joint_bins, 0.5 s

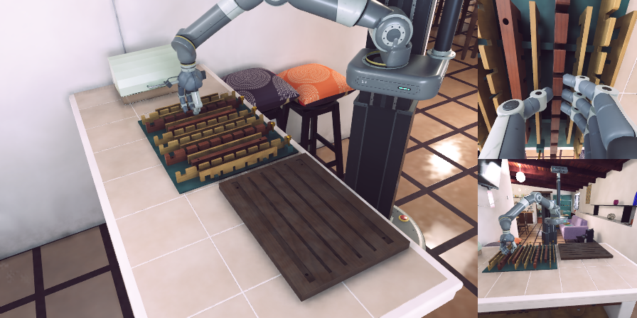R joints 67 63 -8 63 -10 63 31, 282 -675 55, -2 -3 -100, -54 -84 4, 13, tips 0 -19 175, 30 17 178, 0 17 178, -30 17 178. Torso joints 863. Base. Camera 1379 244 794, -68 -45 -58, -51 86 -6

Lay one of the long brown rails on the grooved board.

127 116 126 131 125 139 124 0 128 127 128 128 128 128 128 128 128 128 128 128 128 128 128 128
